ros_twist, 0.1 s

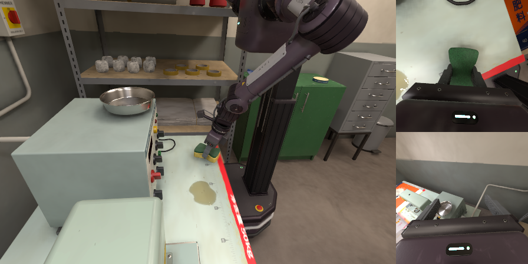R 488 72 632, 75 53 -40, 54 -84 -11, 110. L 296 295 23, 26 -16 -95, -51 -86 1, 43. Camera 427 937 503, -11 -85 -51, -99 11 5

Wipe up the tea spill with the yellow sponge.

right_twist: {linear: {x: 0.000, y: 0.000, z: 0.000}, angular: {x: 0.00, y: 0.00, z: 0.00}}
right_gripper: {position: 0.110}
left_twist: {linear: {x: 0.000, y: 0.000, z: 0.000}, angular: {x: 0.00, y: 0.00, z: 0.00}}
left_gripper: {position: 0.041}
